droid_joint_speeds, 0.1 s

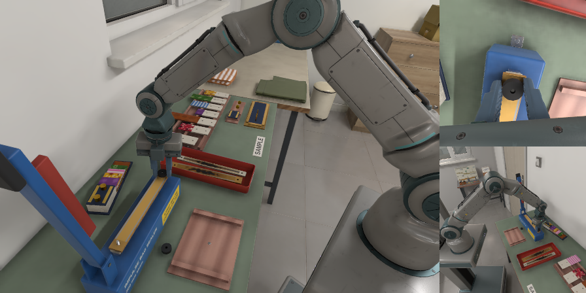R joints -13 46 7 87 -8 47 73, 615 172 108, 0 -1 -100, -76 -65 0, 26. Torso joints 559. Base. Camera 178 515 609, 47 -65 -59, -78 -62 7

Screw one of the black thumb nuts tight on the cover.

[-0.05, 0.00, -0.07, 0.00, 0.08, 0.00, 0.27, 1.00, 0.000, 0.000, 0.000, 0.00]
